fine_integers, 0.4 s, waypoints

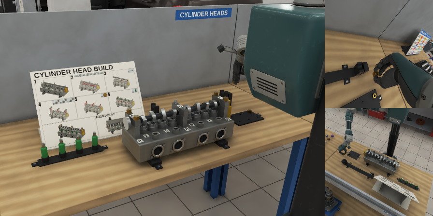R 636 -367 150, 2 1 -100, 73 -69 1, 8, tips 14 33 124, 25 58 126, 6 54 125, -10 41 57, -22 41 51. Base. Camera -424 635 640, 79 -45 -42, -48 -88 3
63610,-36722,14979,28848,12411,305,780,1446,3345,12421,2505,5846,12604,572,5404,12451,-1018,4126,5656,-2161,4132,5134,0,0,0

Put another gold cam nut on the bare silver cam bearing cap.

59334,-27408,17711,26365,17068,213,0,1780,4587,12042,2178,4819,12289,564,5047,12296,-1012,4267,5600,-2119,4132,5108,-4,7,-1
